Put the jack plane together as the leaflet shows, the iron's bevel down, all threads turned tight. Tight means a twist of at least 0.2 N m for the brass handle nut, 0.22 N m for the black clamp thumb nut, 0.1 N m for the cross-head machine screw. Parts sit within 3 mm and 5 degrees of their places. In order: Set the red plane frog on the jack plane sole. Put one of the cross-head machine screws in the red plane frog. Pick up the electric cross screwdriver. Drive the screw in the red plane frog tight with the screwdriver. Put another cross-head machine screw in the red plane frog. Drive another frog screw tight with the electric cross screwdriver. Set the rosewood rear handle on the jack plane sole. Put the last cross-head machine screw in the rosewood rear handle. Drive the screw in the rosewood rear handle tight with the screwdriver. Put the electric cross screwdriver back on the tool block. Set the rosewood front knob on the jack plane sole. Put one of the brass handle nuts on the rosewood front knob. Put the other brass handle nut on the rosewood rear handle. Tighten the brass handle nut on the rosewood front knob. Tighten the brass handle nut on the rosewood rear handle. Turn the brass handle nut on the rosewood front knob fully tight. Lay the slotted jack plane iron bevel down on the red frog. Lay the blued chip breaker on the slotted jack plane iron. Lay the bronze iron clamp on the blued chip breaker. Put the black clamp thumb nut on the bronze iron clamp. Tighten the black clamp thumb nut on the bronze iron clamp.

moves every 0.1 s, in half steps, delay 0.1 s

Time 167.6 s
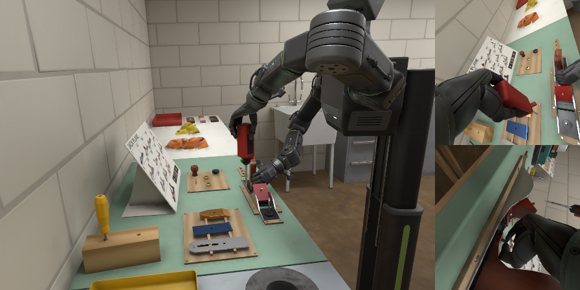C516 R531623520421555528466500406002t515528590i515548591m505536558r492534552l482534546e599575596 L521559474502600500573499432035t504485603i519439605m505436605r489437603l476442592e553496386

hold
hold
hold
hold
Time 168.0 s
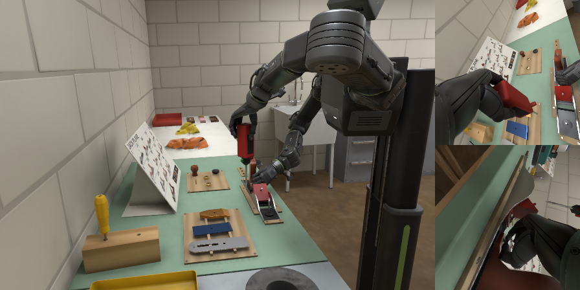C516 R530624520421555528466500406002t515528590i515548591m505536558r492534552l482534546e599576595 L521559474502600500573499432035t504485603i519439605m505436605r489437603l476442592e553496386

hold
hold
hold
hold
R504500501 Lt511457482
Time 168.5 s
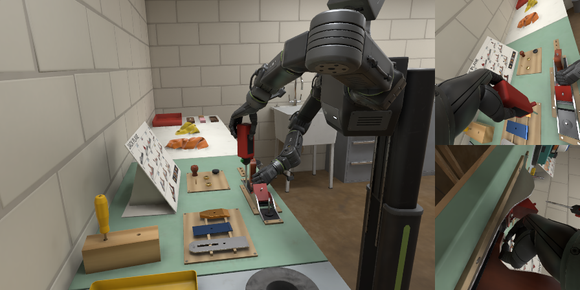C516 R530624520421555528466500406002t515528590i515548591m505536558r492534552l482534546e599576595 L521559474502600500573499432035t504485603i519439605m505436605r489437603l476442592e553496386

hold
R504502501
R504502501
R504500501t500501500l500500501
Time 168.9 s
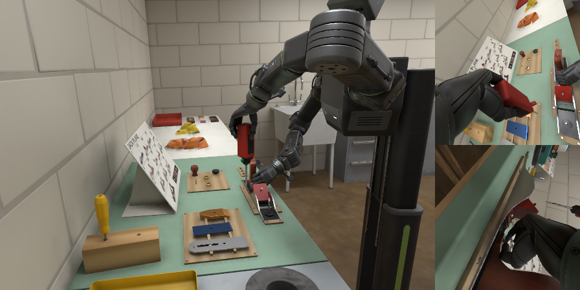C516 R531624520421555528466500406001t514528590i515548591m505536558r492534552l482534546e599576595 L521559474502600500573499432035t506485604i519439605m505437605r489438603l476442592e553496386

R506500502
R506500502
R507500500
R507500500
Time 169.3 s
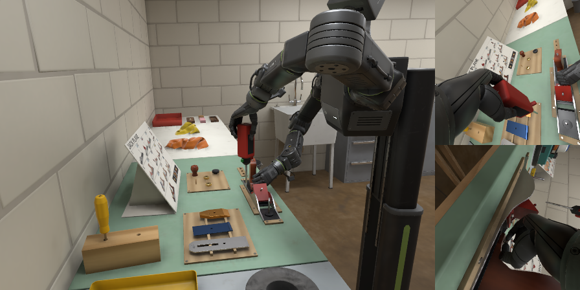C516 R531624520421555528466500406002t514528590i515548591m505536558r492535552l482534547e599576595 L521559474502600500573499432035t506485604i519438605m505437605r489438603l476442592e553496386

Rt501501500m500500501
R506498502r500500501
Rl501499501 Lt508457481i498524491
hold
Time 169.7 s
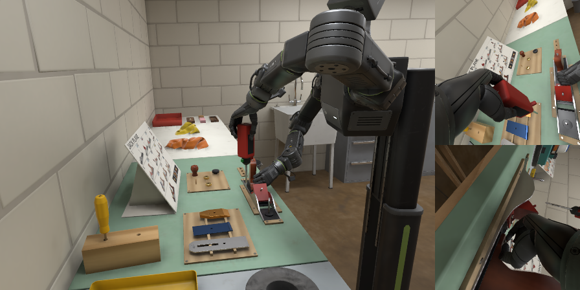C516 R532624520421555528466500406002t514528591i515548591m506536559r492534552l482534547e600576596 L521559474502600500573499432035t506485604i519438605m505437605r489438603l476442592e553496386

Rm500500501
Ri500499500
hold
Rr500500501
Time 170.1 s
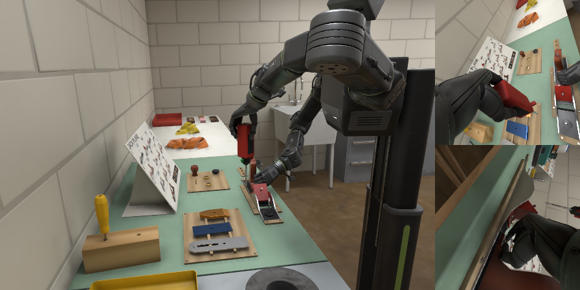C516 R532624520421555528466500406002t514528591i515548592m506536560r492534553l482533548e600576596 L521559474502600500573499432035t506485604i517438605m505437605r489438603l476442592e553496386

hold
Rm500500501
Rt500500499
hold
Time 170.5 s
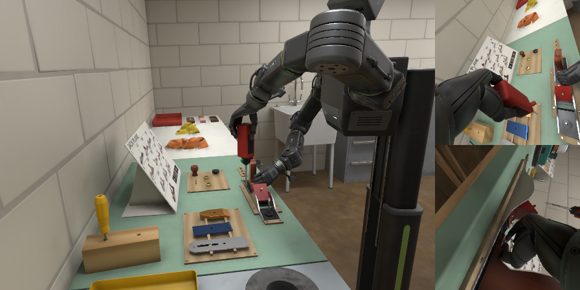C516 R532624520421555528466500406002t515528591i515548592m506536560r492534554l482533548e600576596 L521559474502600500573499432035t506485604i517438605m505437605r489438603l476442592e553496386

Rl500500501
Rt500501500 Lt507457481i500524492m500515495
Ri500498499
R503500499t500502500m500501499r500500499l500500499
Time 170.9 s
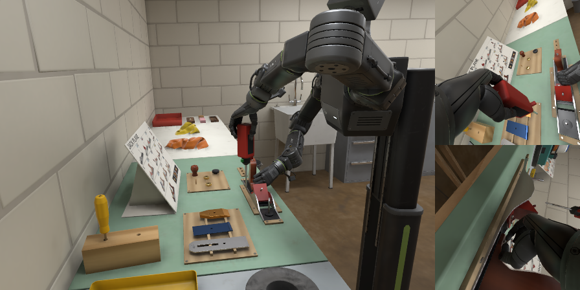C516 R532624520421555528466500406002t514527590i515548592m506536561r492534554l482533549e600576596 L521559474502600500573499432035t504485603i518439605m505436605r489438603l476442592e553496386

hold
hold
R504500501
Rt500501500
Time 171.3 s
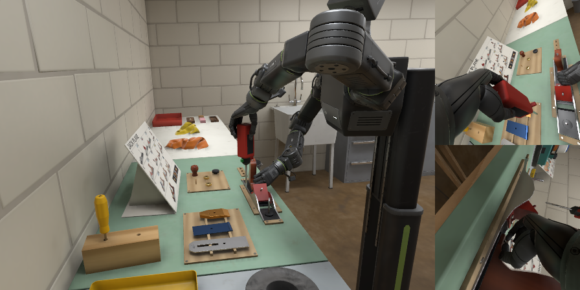C516 R532624520421555528466500406002t514528590i515548592m506537560r492534553l482533548e600576596 L521559474502600500573499432035t504485603i518439605m505436605r489437603l476442592e553496386

R504498501
R504498501i500499500m500500501r500500501l500500501
R504498501t501500500
hold
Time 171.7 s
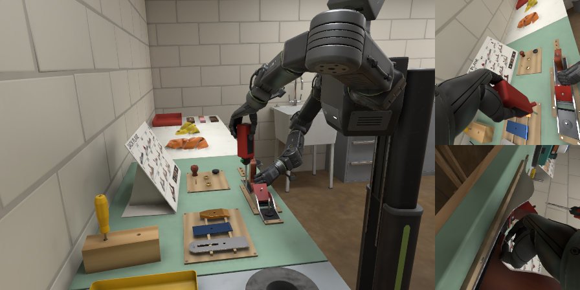C516 R533624520421555528466500406002t514527591i515548592m506537560r492534554l482533549e600576596 L521559474502600500573499432035t504485603i518439605m505436605r489437603l476442592e553496386

hold
Rm500500501
R503500499
Lt510457482
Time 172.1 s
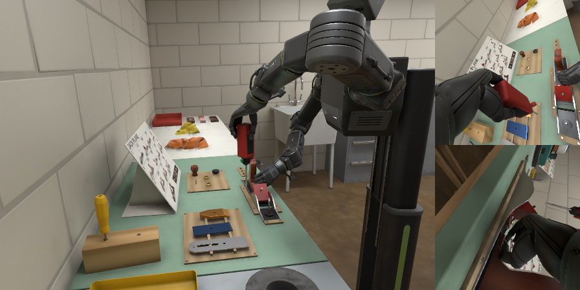C516 R533624520421555528466500406002t515527591i515548592m506537561r492534554l482533549e600576596 L521559474502600500573499432035t504485603i518439605m505436605r489437603l476442592e553496386

hold
Rt500501500i500501500
Rt500503500i500502500m500500501r500500501l500500501
hold
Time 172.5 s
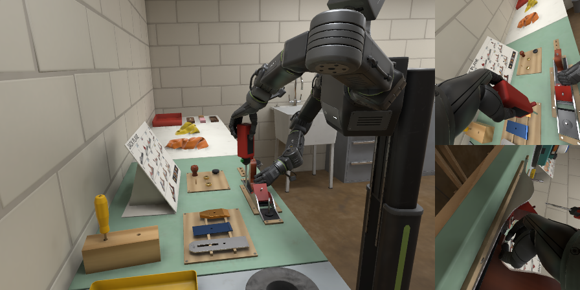C516 R533624520421555528466500406001t514528591i515548592m506537561r492534554l482533549e600576596 L521559474502600500573499432035t504485603i518439605m505436605r489437603l476442592e553496386

Rt500503500
hold
hold
Lt511457481
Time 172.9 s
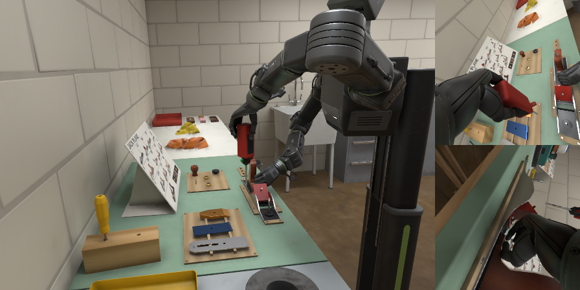C516 R533624520421555528466500406000t514531591i515549592m506537562r492534555l482533550e600576596 L521558474502600500573499432035t504485603i518439605m505436605r489437603l476442592e553496386

hold
R503498499t501500500
R504498501
R508496498
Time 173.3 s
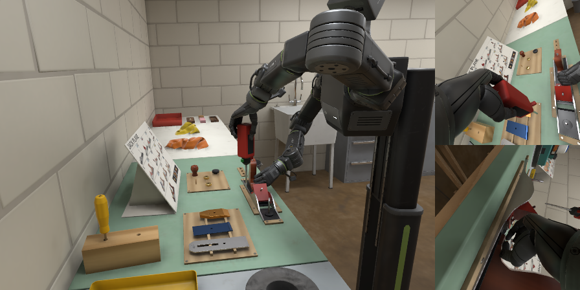C516 R533624520421555528466500406000t515531591i515549592m506537562r492534555l482533550e600576596 L521559474502600500573499432035t506485604i518438605m505437605r489438603l476442592e553496386

R511494498t500499500
R517488497
R521478495
R523470494499500497500
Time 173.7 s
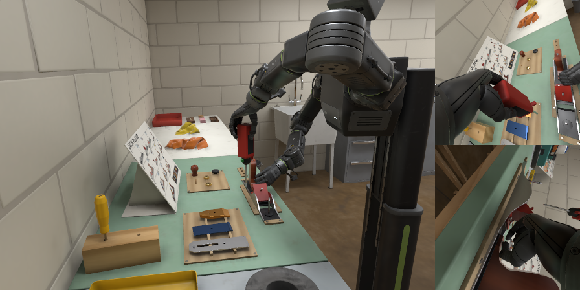C516 R535623519421555528466500406000t515530591i515549592m506537562r492534555l482533550e601576596 L521559474502600500573499432035t506485604i518438605m505437605r489438603l476442592e553496386

R523462494497500493500
R521460498496500488500
R514458500491500477500
R511460505488500468500
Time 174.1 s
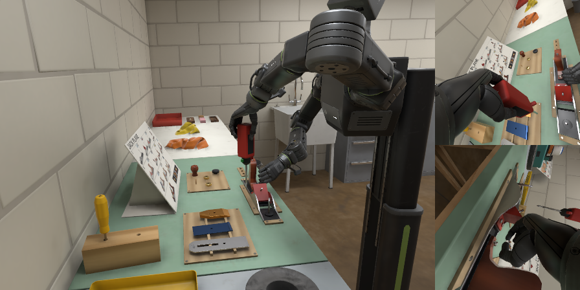C516 R538617519425560527466500406000t515530591i515549592m506537562r492534555l482533550e601573598 L521559474502600500573499432035t506485604i518438605m505437605r489438603l476442592e553496386

R508462506486500461500
R508466506486500461500
R507474505490500469500
R505482503493500478500
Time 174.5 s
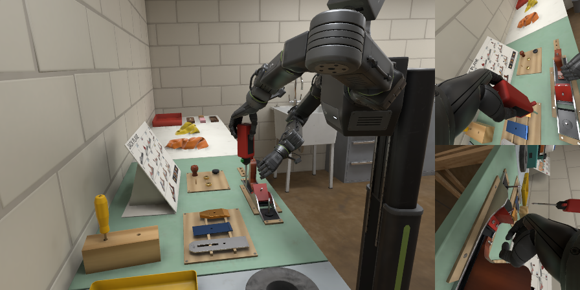C516 R540612519438576522466500406000t515530591i515549592m506537562r492534555l482533550e596568602 L521559474502600500573499432035t506485604i518438605m505437605r489438603l476442592e553496386

hold
R503494499
R503496499498500499500
hold
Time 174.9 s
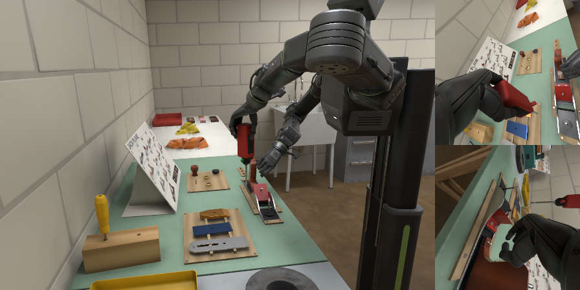C516 R540611519442579521466500406000t515530591i515549592m506537562r492534555l482533550e595566603 L521558474502600500573499432035t506485604i518438605m505437605r489438603l476442592e553496386

Lt508457481
hold
hold
hold
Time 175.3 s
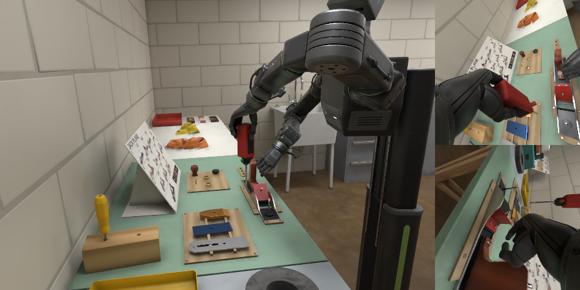C516 R540611519442579521466500406000t515530591i515549592m506537562r492534555l482533550e595566603 L521559474502600500573499432035t505485603i518439605m505436605r489438603l476442592e553496386

hold
R503500499
R501502498
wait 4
R500498500 L501496498
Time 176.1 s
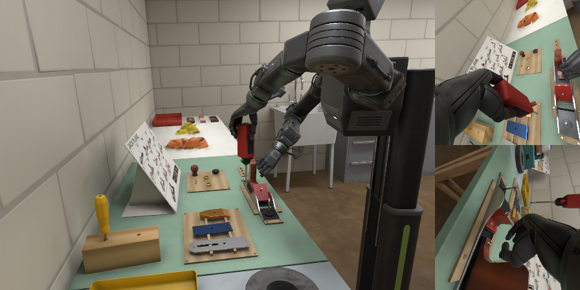C516 R540611519442579521466500406000t515530591i515549592m506537562r492534555l482533550e595566603 L521559474502600500573499432035t505485603i518439605m505436605r489438603l476442592e553496386

R496498499 L497496498 B497499500
R490498500 L491496499 B494499500
R484498499e481496496 L487496498 B492498500
R480498498 L481496499 B490498500
R471500497 L471498497e494494508 B488497500
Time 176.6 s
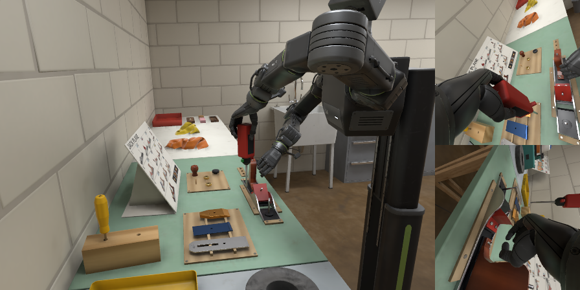C516 R540611519442579521466500406000t515530591i515549592m506537562r492534555l482533550e596566603 L521558474502600500573499432035t505485603i518439605m505436605r489438603l476442592e556496386

R466500496 L466498496 B486497500
R465498495 L465496495 B485496500
R463498497 L465496495 B484497500
R463498497 L465496495 B485497500
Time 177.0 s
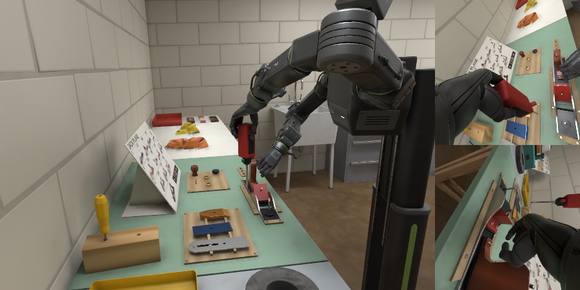C516 R540611519442579521466500406000t515530591i515549592m506537562r492534555l482533550e599566602 L521558474502600500573499432035t505485603i518439605m505436605r489438603l476442592e561496388

R465498495 L463496494 B485497500
R465498495 L465498495 B486497500
R469498496 L468498497 B488497500
R473498496 L475498497 B491497500
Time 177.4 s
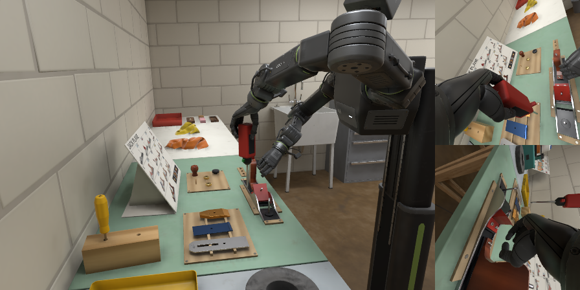C516 R541611519442579521466500406000t515530591i515549592m506537562r492534555l482533550e601566601 L521558474502600500573499432035t505485603i518439605m505436605r489438603l476442592e565497390

R480498498 L480498498 B493498500
R487500498 L487496498 B495499500
L494496498
R499498497
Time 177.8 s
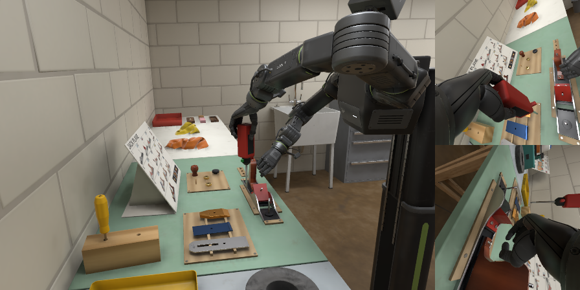C516 R540611520442579521466500406000t515530591i515549592m506537562r492534555l482533550e601566600 L521559474502600500573498432035t505485603i518439605m505436605r489438603l476442592e567497391

R500498500
hold
hold
hold
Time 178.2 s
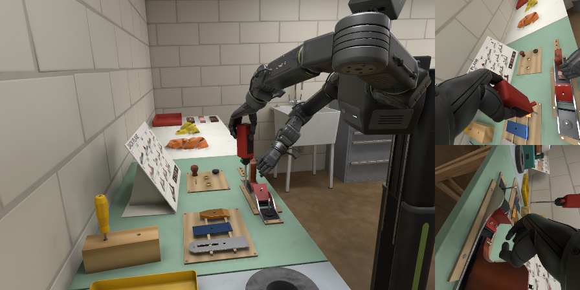C516 R539611519442579521466500406000t515530591i515549592m506537562r492534555l482533550e601566600 L520559474502600500573499432035t505485603i518439605m505436605r489438603l476442592e567497391

hold
R509496501498502496500t500495500i499505500 L504496501
R513492502496506492500t499489500i498511499 L506496499
R522484508490512483500t499488501i498511500
R525478513487516477500t499492501
